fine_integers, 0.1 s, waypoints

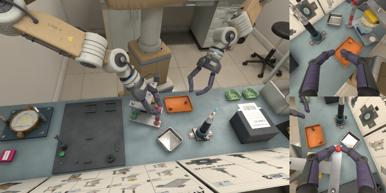R 382 -158 124, 38 50 -78, 80 -60 0, 12, tips 0 -13 145, 0 15 146. L 360 31 103, 32 -59 -74, -88 -48 0, 12, tips 0 15 146, 0 -14 147. Base. Camera 677 -377 630, -55 30 -78, 44 90 4
38160,-15814,12396,-24246,-12215,-8542,1175,0,-1330,14533,0,1505,14587,36035,3097,10306,22606,-13497,8757,1249,0,1498,14642,0,-1411,14662,0,0,0

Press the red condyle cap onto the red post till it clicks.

38186,-15808,12546,-24181,-12326,-8525,79,0,-144,14034,0,-358,13818,35930,3106,10337,22481,-13659,8723,1234,0,1522,14636,0,-1483,14669,9,-65,4
